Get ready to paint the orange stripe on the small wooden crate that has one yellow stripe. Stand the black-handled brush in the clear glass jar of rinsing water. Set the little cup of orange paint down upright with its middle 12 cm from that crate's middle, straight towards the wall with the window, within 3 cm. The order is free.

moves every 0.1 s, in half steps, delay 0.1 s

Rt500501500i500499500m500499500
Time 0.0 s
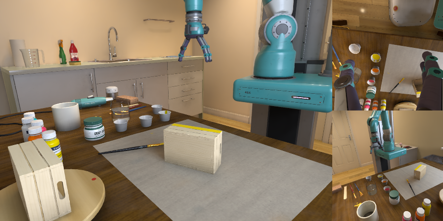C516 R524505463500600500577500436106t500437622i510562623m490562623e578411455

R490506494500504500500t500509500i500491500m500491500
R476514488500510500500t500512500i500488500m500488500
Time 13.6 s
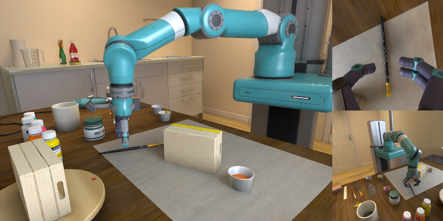C516 R469554388494600502471496596034t500475608i510523609m490524609e528478417

R501510498t500504500i500495500m500495500
R501512498498498501500t500503500i500496500m500495500
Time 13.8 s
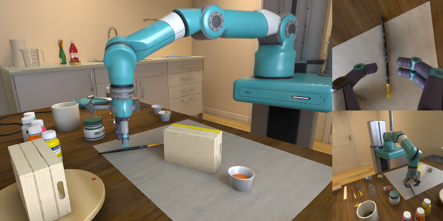C516 R470555388494600502471496596027t500478608i510519609m490520609e528479417

R501512498
R499510498t500503500
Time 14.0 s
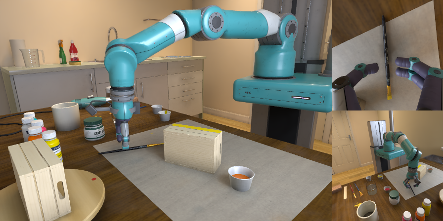C516 R470556388494600501470497595023t500480608i510517609m490518609e528479417

R499510498t500500499m500499500
R500512500t500504498i500496499m500496499
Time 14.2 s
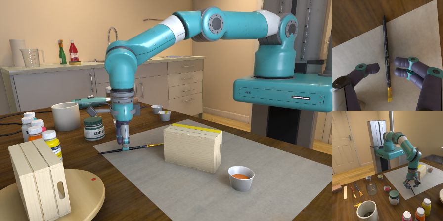C516 R470557388494600501470497595021t500481608i510516609m490516609e528480417

R500512500t500500499i500499500m500499500
R500510500t500504499i500497499m500497499
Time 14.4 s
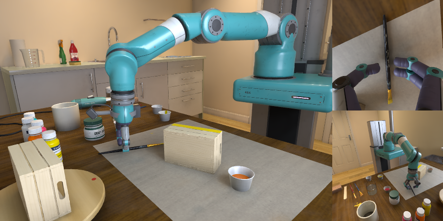C516 R470559388494600501470497595018t500482607i510515609m490515609e528481417

R500510500t500500501i500502500m500502500
R500512500
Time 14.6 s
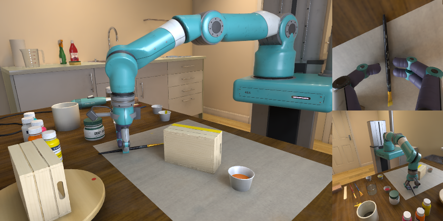C516 R470560388494600501470497595016t500483607i510514609m490514608e528482417

R500512500m500502501
R500512500
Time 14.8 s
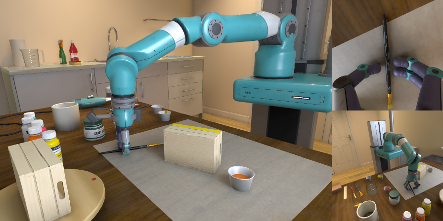C516 R470561388494600501470497595018t500483608i510516609m490516608e528484417

R500500500
hold
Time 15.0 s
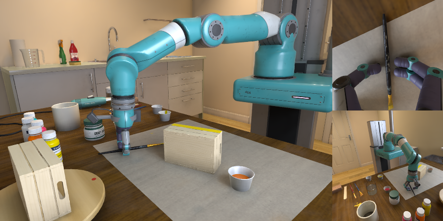C516 R470561388494600501470497595018t500483607i510516609m490516608e528484417

hold
Rt500500501
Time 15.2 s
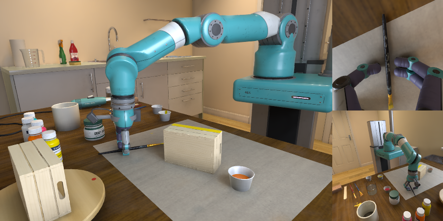C516 R470561388494600501470497595019t500483608i510516609m490516609e528484417

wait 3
Rt500505500i500495500m500495500
hold
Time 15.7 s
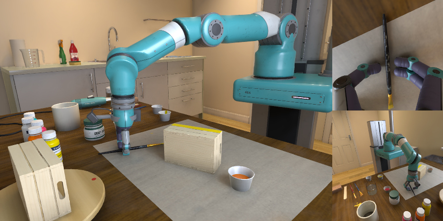C516 R470561388494600501470497595018t500483608i510516609m490516609e528484417

R498504501m500495500
Rt500503500i500495500m500495500
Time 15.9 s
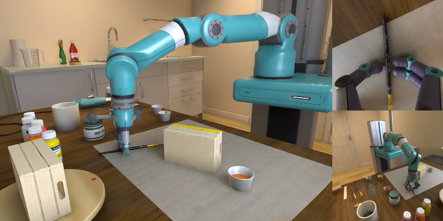C516 R470561388494600501470497595012t500486608i510513609m490513609e528484417

R500506500i500495500m500495500
Rt500503500i500495500
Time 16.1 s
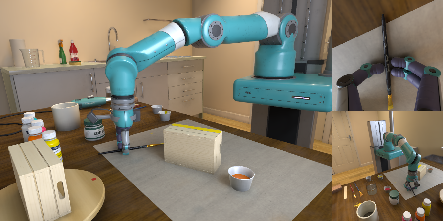C516 R470561388494600501470497595008t500488608i510511609m490511609e528485417

Rt500503501i500495500m500496501
R500504500t500498501i500495500m500496501
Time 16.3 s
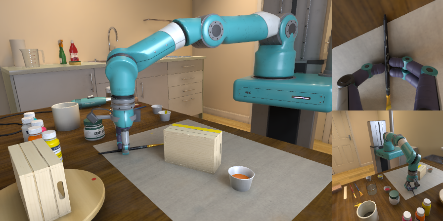C516 R470561388494600501470497595005t500489607i510508609m490509608e528485417

Rt500499500i500499499m500499500
R500504500t500503498i500497498m500498499
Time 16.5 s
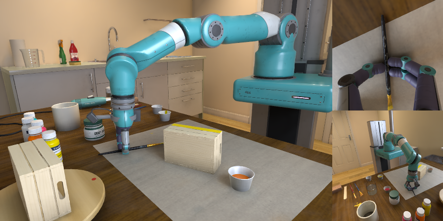C516 R470561388494600501470497595003t500489608i510507610m490508609e528485417

Rm500498499
hold
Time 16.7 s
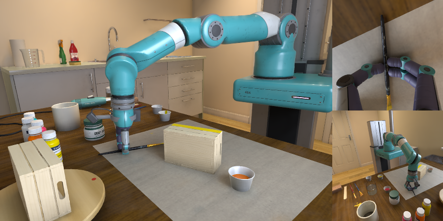C516 R469561388494600501470497595003t500489607i510506609m490507608e528485417

hold
R502492499
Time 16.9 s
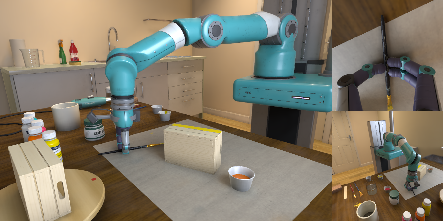C516 R469561388494600501470497595002t500490607i510506609m490507608e528485417

R502480499
R502464501499498502500
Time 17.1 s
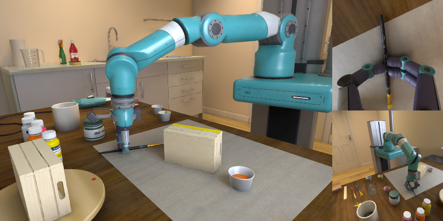C516 R470560388494600501470497595002t500490607i510506609m490507609e528484417

R501448504495496503500
R499430511487490507500
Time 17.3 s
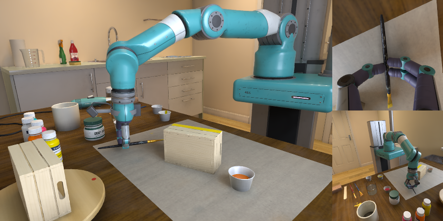C516 R470556388493600500469497595002t500490607i510506609m490507609e528479417

R495420520478482512500
R490420534475478515500
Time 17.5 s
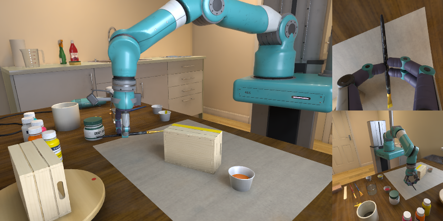C516 R469548389490599494465502593002t500490607i510506609m490507609e529469418

R486428541475476515500
R483440546475476517500
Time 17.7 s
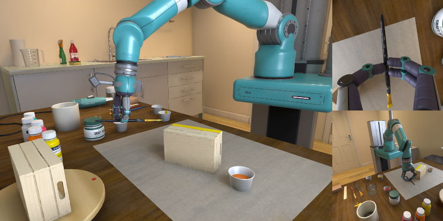C516 R468540393485597484456508590002t500490607i510506609m490507609e530457423

R480448549474476519500
R476456552474478519500
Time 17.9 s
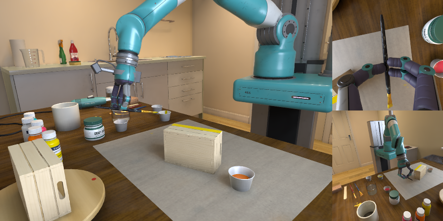C516 R466533397480594473448513584002t500490607i510506609m490507609e532449429

R475462554477478521500
R475464554477478523500
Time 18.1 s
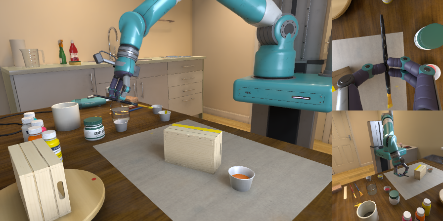C516 R464529403476590463440517579002t500490607i510506609m490507609e532445436

R475464554477478523500
R475464552478480525500
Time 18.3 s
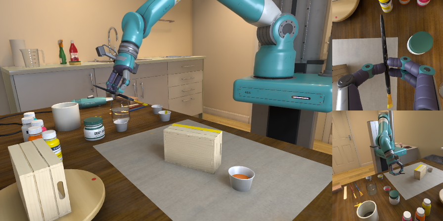C516 R461525409472584454433517572002t500490607i510506609m490507609e532443441

R475464554478480526500
R475464554479480528500
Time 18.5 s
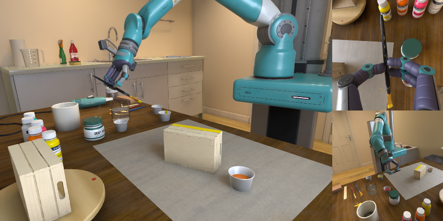C516 R458521414468577445427517566002t500490607i510506609m490507609e532442447

R474464557479482528500
R472462559479484530500
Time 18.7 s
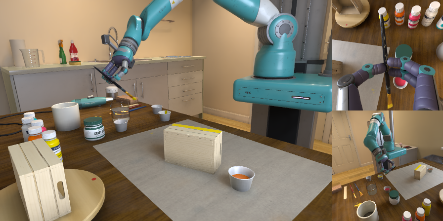C516 R455517420465569437421514559002t500490607i510506609m490507609e532442453

R469458562479484530500
R468458566481486530500
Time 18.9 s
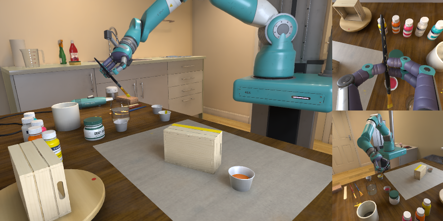C516 R452512426461560430416509554002t500490607i510506609m490507609e531444458

R470460566482488527500
R476478550488492518500
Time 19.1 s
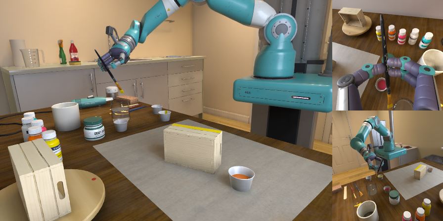C516 R449507433459550424413503549002t500490607i510506609m490507609e530447464

R483498531494498508500
R491504515
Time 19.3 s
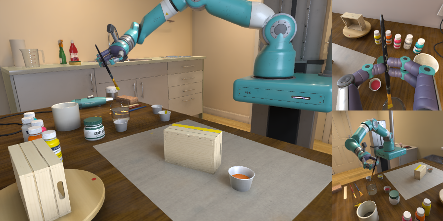C516 R447506438458545421412500547002t500490607i510506609m490507609e528451468

hold
hold
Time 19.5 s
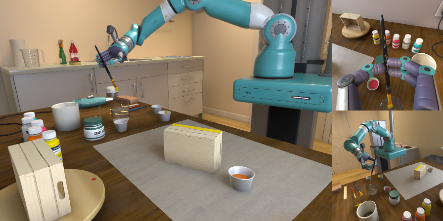C516 R446506440458545421412500547002t500490607i510506609m490507609e528453469

hold
R499516498501498502500
R498534499
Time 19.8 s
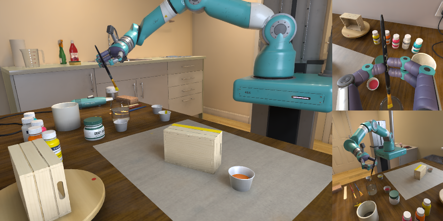C516 R446506439458545421412500547002t500490607i510506609m490507609e528453469

R499554504
R506568513
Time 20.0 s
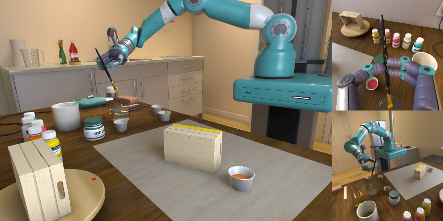C516 R446509439458544421411499546002t500490607i510506609m490507609e527456469

R509576518
R509576518
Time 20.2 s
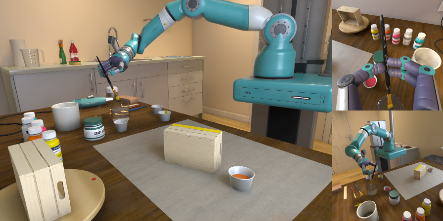C516 R446516441458544421411499546002t500490607i510506609m490507609e526460470

R508562514
R505544511
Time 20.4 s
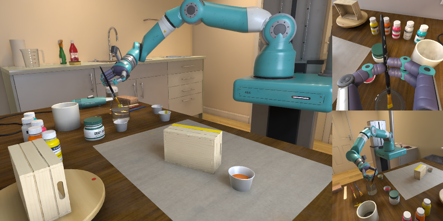C516 R447525443458544421411499546002t500490607i510506609m490507609e524465472

R504530507
R503520505
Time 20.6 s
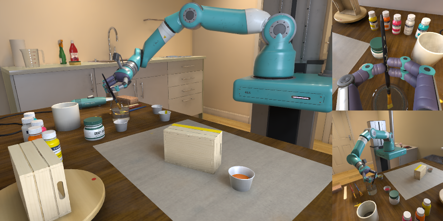C516 R448530444458544421411499546002t500490607i510506609m490507609e524468473

R501510502
hold
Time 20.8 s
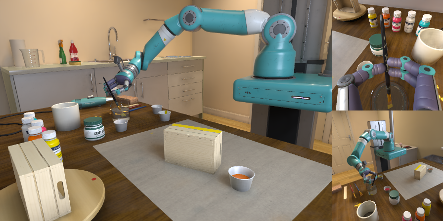C516 R448532444458544421411499546002t500490607i510506609m490507609e524470473

hold
hold
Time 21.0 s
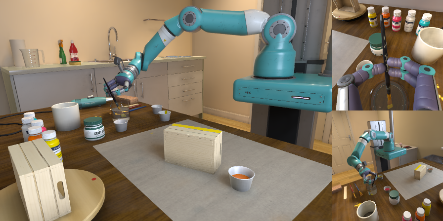C516 R448532444458544421411499546002t500490607i510506609m490507609e524470473

hold
Rt500502499i500499499m500499499
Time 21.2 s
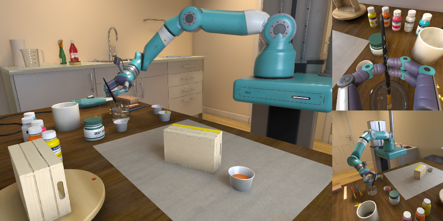C516 R448532444458544421411499546002t500490607i510506609m490507609e524470473

Rt500500501i500499500m500499500
Rt500498500i500502500m500502500
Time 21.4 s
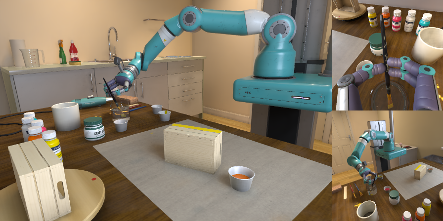C516 R448532444458544421411499546002t500490607i510506609m490507609e524470473

Rt500497500i500503500m500503500
Rt500496500i500504500m500504500
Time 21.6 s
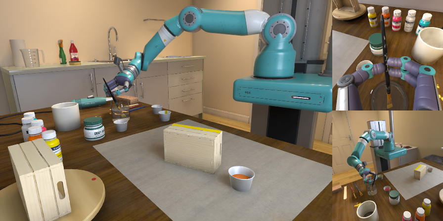C516 R448532444458544421411499546004t500489608i510507609m490508609e524470473

Rt500492500i500510500m500509500
Rt500491501i500512500m500511500
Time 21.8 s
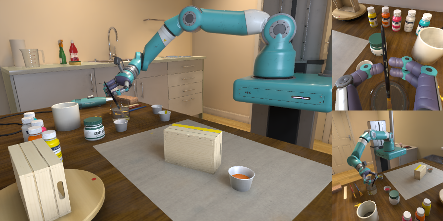C516 R448532444458544421411499546008t500487608i510509609m490510609e524470473

hold
hold
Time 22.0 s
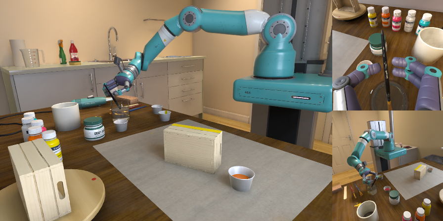C516 R448532444458544421411499546019t500482608i510515609m490515609e524470473

Rt500499500
hold
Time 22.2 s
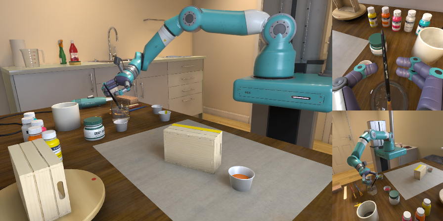C516 R448532444458544421411499546027t500478609i510520609m490520609e524470473

hold
R503498505
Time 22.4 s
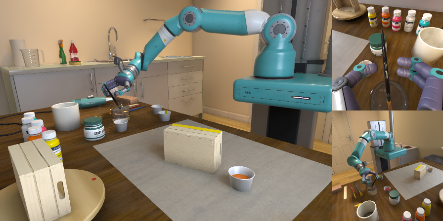C516 R448532444458544421411499546028t500478608i510521609m490520609e524470473

R508492514
R513484526
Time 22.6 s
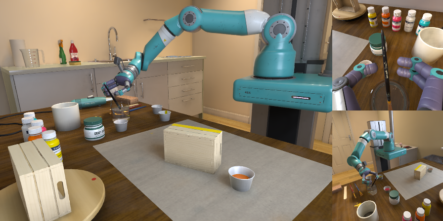C516 R448532445458544421411499546028t500478608i510521609m490521609e524470474

R520474538
R525460547
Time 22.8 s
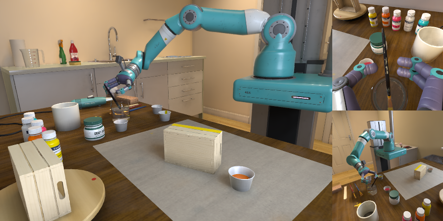C516 R450531447458544421412499547028t500478608i510521609m490521609e525468475

R526448551
R521448542
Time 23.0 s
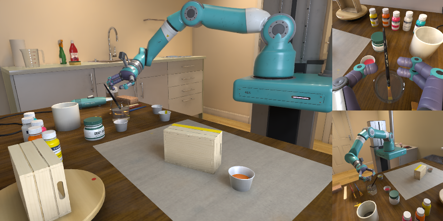C516 R452527452458544421412499547028t500478608i510521609m490521609e527464478

R516460531
R511474518
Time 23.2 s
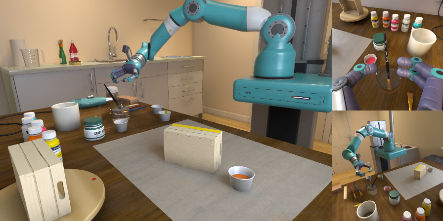C516 R455521457458544421412499547028t500478608i510521609m490521609e529460480

R504490507
hold
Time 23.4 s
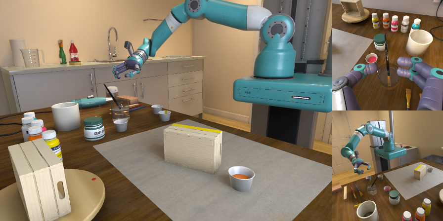C516 R456518459458545421412499547028t500478608i510521609m490521609e530457481

R500500500
hold
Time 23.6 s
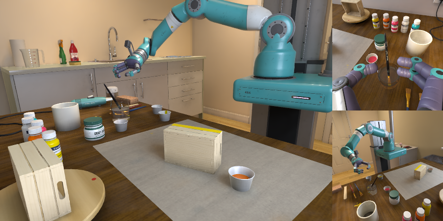C516 R456518460458544421411499547028t500478608i510521609m490521609e530457481

hold
hold
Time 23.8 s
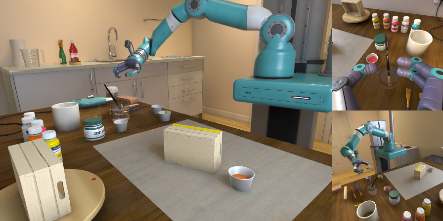C516 R456518460458544421411499547028t500478608i510521609m490521609e530457481

hold
hold
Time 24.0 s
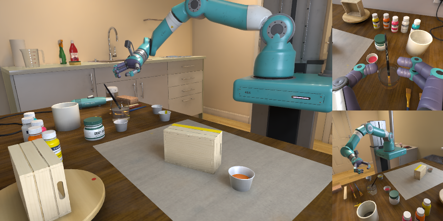C516 R456518460458544421411499546028t500478608i510521609m490521609e530457481

hold
hold
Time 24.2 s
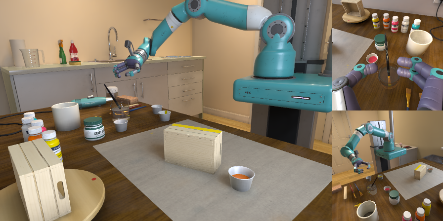C516 R456518460458544421411499546028t500478608i510521609m490521609e530457481

hold
hold
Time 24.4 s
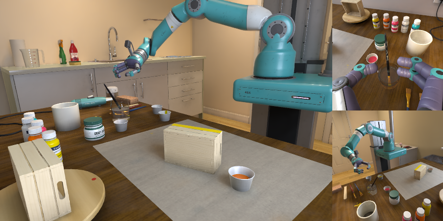C516 R456518460458544421411499546028t500478608i510521609m490521609e530457481

hold
hold
